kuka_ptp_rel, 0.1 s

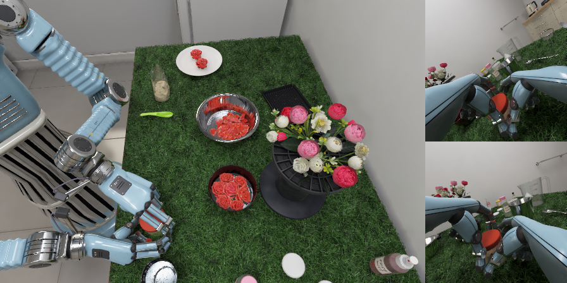R joints 35 31 -50 87 -138 13 -114, 554 86 34, -17 85 -50, 98 20 0, 86, tips 16 39 127, 26 144 127, 7 139 127, -9 63 68, -21 60 59. L joints 24 20 -32 115 -16 -82 51, 550 96 62, 11 2 -99, -98 -17 -12, 86, tips 16 -38 127, 25 -143 128, 7 -139 127, -9 -62 67, -21 -60 59. Torso joints 364. Camera 793 73 701, -35 41 -84, 77 63 -2

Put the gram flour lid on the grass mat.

R: GRIP(84.1)
R: SET_ring({ring_x -0.3, ring_y 0.2, ring_z 1.1})
L: GRIP(86.3)
L: SET_ring({ring_x 0.5, ring_y 0.5, ring_z 1.2})
